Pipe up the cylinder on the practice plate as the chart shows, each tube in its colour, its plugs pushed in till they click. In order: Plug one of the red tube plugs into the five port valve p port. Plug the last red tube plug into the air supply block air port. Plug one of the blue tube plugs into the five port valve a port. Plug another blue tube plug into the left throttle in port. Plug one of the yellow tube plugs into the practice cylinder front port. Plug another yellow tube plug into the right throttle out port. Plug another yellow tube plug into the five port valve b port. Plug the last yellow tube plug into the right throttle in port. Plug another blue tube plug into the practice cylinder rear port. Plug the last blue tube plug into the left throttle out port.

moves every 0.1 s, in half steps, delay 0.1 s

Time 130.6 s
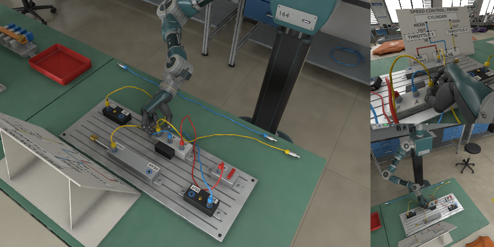C548 R484686403515575436407488464002t522534607i519557609m507545562r490543556l478542551e492651525

R502500502506500494500
R502490502504500494500
R504490502
hold
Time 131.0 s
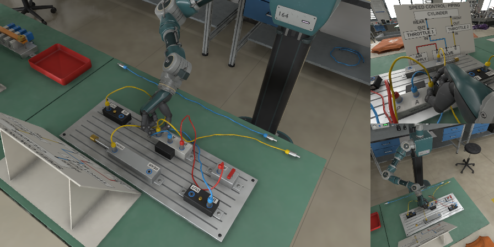C548 R484686403518577439407493464002t521534607i518557609m507545562r490543556l478542551e491650524

Rt501528480i506475480
hold
R502492500t501527480
R502496500t500520486i505481485m500500503r500499502l500499501
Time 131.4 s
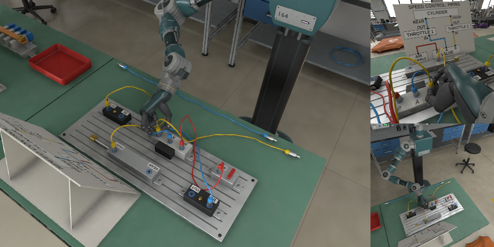C548 R484685403519577439407494464002t520535608i518558610m507545562r490543556l478542551e491649524

R502498502t498505495i501497494m500499506r500499504l501498505
R500496508t497494498i499508497m500499510r500497507l501497506
R495492516t497491499i499510498m500499508r500498507l501498507
R493486530t498490501i499510501r500499505
